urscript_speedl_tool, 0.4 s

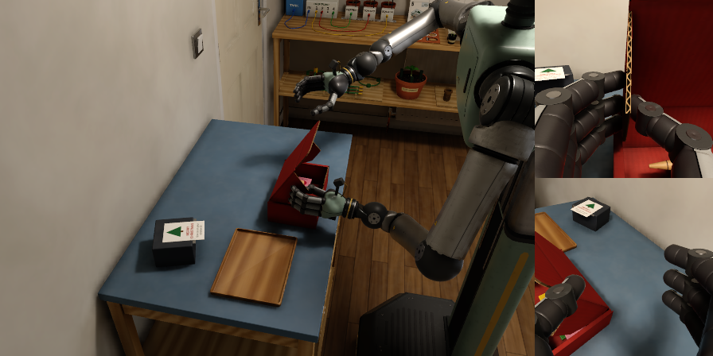R 117 695 1301, -82 35 -45, -55 -26 79, 70, tips 0 -45 145, 23 43 147, 0 43 146, -23 43 146. L 72 853 1041, -95 -10 31, 31 6 95, 0, tips 0 9 144, 23 -6 145, 0 -6 145, -23 -5 146. Base. Camera 977, -1 61 79, 100 1 0

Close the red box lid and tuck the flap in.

speedl(in_tool([0.114, -0.014, 0.124, 0.53, -0.29, -0.38]), a=5) # right
rq_move(112) # right
set_thumb([0.000, 0.000, 0.000]) # right
set_index([0.000, 0.000, 0.000]) # right
set_middle([0.000, 0.000, 0.000]) # right
set_ring([0.000, 0.000, 0.000]) # right
speedl(in_tool([0.000, 0.000, 0.000, 0.00, 0.00, 0.00]), a=5) # left
rq_move(255) # left
set_thumb([0.000, 0.000, 0.000]) # left
set_index([0.000, 0.000, 0.000]) # left
set_middle([0.000, 0.000, 0.000]) # left
set_ring([0.000, 0.000, 0.000]) # left
set_base([0.000, 0.000, 0.000])
